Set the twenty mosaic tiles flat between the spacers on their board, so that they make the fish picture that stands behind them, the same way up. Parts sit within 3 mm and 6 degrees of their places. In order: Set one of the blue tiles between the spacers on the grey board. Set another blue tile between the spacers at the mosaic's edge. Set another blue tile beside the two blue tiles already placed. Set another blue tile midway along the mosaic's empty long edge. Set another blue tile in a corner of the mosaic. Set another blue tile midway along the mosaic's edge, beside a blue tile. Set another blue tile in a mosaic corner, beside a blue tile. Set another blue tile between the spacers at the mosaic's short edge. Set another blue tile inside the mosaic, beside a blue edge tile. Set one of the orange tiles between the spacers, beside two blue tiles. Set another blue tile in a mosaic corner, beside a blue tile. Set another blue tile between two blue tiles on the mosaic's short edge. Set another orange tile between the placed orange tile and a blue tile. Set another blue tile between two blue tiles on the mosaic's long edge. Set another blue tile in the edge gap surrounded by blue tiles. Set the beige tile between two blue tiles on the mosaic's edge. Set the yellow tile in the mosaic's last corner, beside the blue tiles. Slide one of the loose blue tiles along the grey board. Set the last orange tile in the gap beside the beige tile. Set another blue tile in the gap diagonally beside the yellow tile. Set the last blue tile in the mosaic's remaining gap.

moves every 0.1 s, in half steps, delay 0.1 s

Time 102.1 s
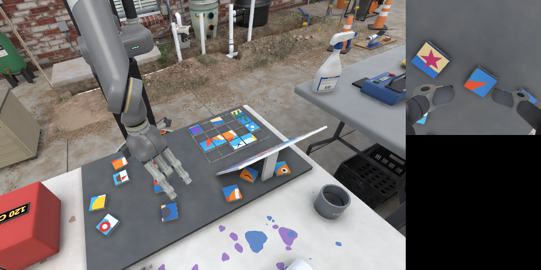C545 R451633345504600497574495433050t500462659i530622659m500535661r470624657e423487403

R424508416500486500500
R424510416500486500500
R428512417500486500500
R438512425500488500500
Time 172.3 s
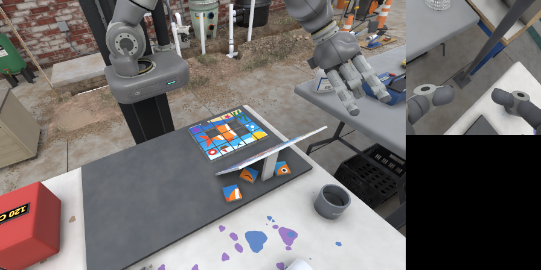C545 R602589374553576463470477408050t500462659i530625657m500535661r470622659e492483440

R500500500e489518503
Re491516502
hold
Re498506501
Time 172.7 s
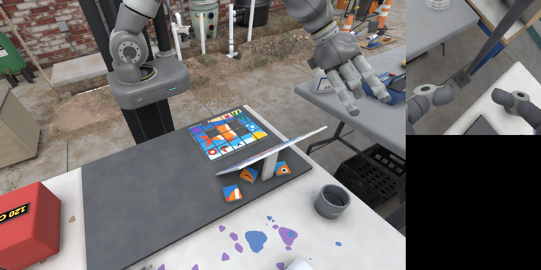C545 R602589374553576463470477408050t500462659i530625657m500535661r470622659e490486440

hold
hold
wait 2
Rt500498503i500498502m500502503r500503498
Rt500489510i500490507m500514511r500496503
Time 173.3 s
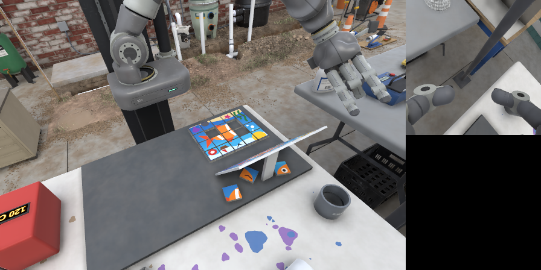C545 R602589374553576463470477408050t500462659i530625657m500535661r470622659e490487440

Rt500466518i500478515m500534517r500481512
Rt500456515i500476516m500544514r500476516
Rt500459506i500476513m500537505r500474514
hold
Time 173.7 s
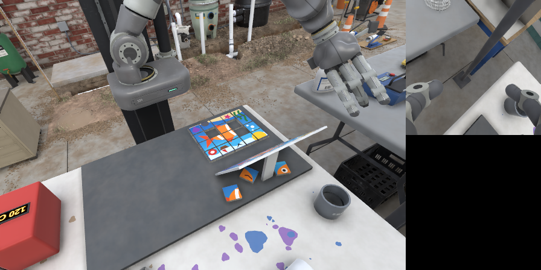C545 R602589374553576463470477408112t500434677i530606670m500569679r470607670e490487440

Rt500487498m500509499r500491504
hold
hold
R490508483501504504500
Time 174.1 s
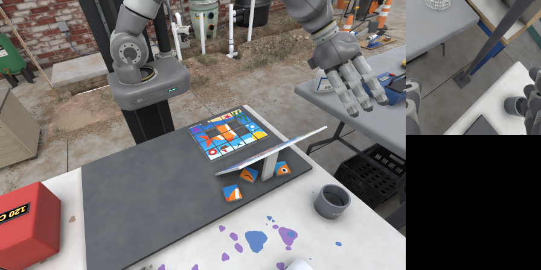C545 R602589374553576463470477408152t500407676i530591678m500591678r470591678e490487440

R478516462503508511500
R471524442506512518500t500501500
R465530426509516523500
R460534412512522526500
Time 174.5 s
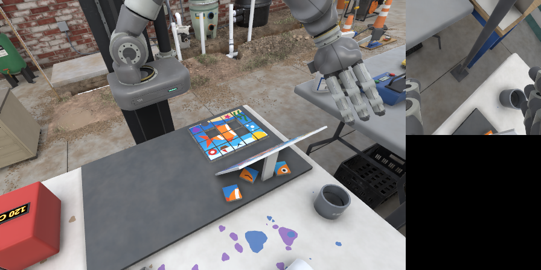C545 R598592366545581462466476409152t500407676i530591678m500591678r470591678e493489438

R456540403513526530500
R452544400515526532500
R450546401515524532500
R444544410512518534500
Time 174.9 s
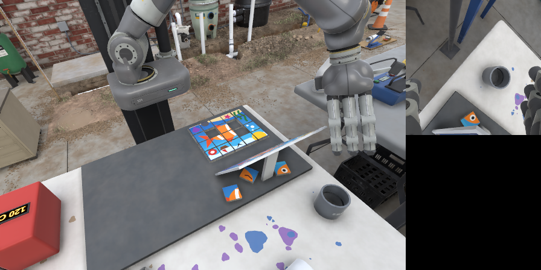C545 R587601345519592465455477414152t500408676i530591678m500591678r470591678e504499427

R437542421512512534500
R431538430512508534500
R425538436512504534500
R415540444516498535500
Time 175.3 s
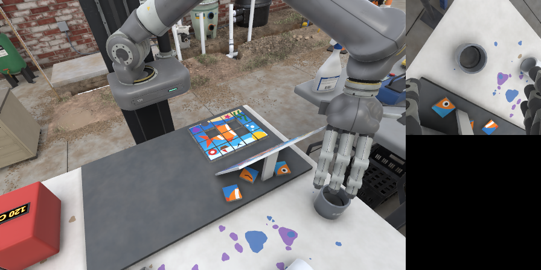C545 R571612325487596475453472416152t500408676i530591678m500591678r470591678e514516408

R405540450520494536500
R398544455524490535500
R398548463527488533500
R403548474527482531500
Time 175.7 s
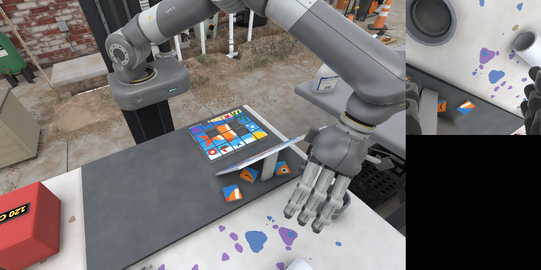C545 R552620316466593487464474410152t500408676i530591678m500591678r470591678e515524396

R411548485526478527500
R421546493521476524500
R432544502518474521500
R445536507515474516500
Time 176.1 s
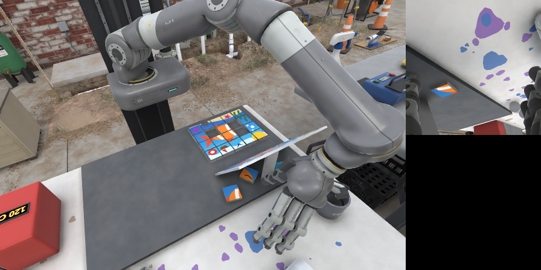C545 R531631312448585497483487402152t500408676i530591678m500591678r470591678e514532387

R459526507510478511500
R478514505504488507500
hold
R502500500500500500500
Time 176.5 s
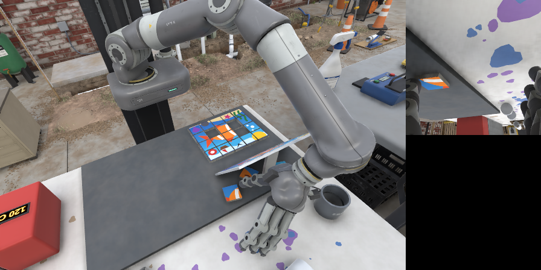C545 R522637313441580496500494400152t500408676i530591678m500591678r470591678e515533388

hold
R500500500
R500510498
R500518498
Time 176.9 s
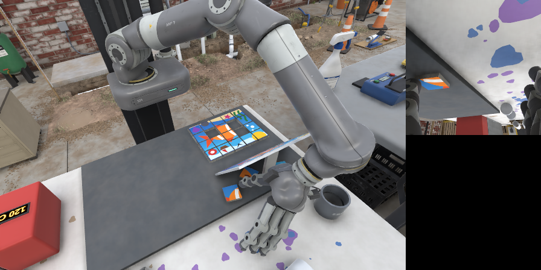C545 R522637313441580495500494400152t500408676i530591678m500591678r470591678e515533388

R500516498
R500508500
R494504499
R490502498
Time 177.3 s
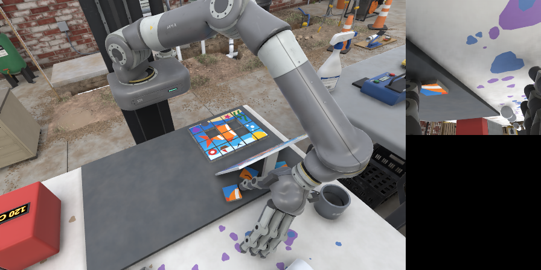C545 R522640313441580496500494400152t500408676i530591678m500591678r470591678e516535387

R489500495
R489498495
R485498492e501500502
R480500489
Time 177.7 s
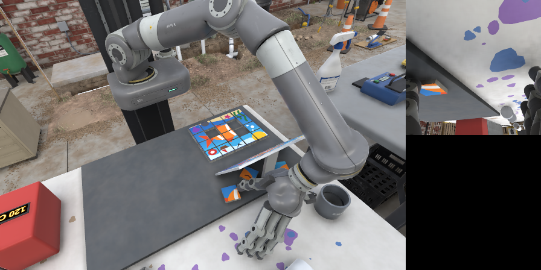C545 R520640312441580496500494400152t500408676i530591678m500591678r470591678e515534387

R476502488
R473500485
R473500485
R473500485
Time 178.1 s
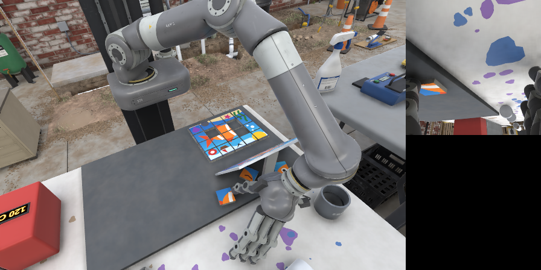C545 R515640309441580496500495400152t500407676i530591678m500591678r470591678e514534386

R473498485
R473498485
R473500485
R474502488
